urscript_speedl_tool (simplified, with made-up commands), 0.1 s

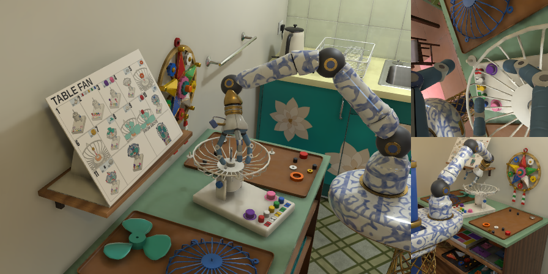R 119 771 1279, 7 80 -59, -10 59 80, 78, tips 0 -48 147, 40 23 147, -40 23 147. Base. Camera 1007, 1 47 88, 100 -2 0

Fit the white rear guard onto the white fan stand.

speedl(in_tool([-0.001, 0.071, -0.028, -0.50, -0.03, 0.02]), a=5)
rq_move(57)
set_thumb([0.000, -0.054, 0.001])
set_index([0.046, 0.032, 0.001])
set_middle([-0.046, 0.027, 0.001])
set_base([0.000, 0.000, 0.00])
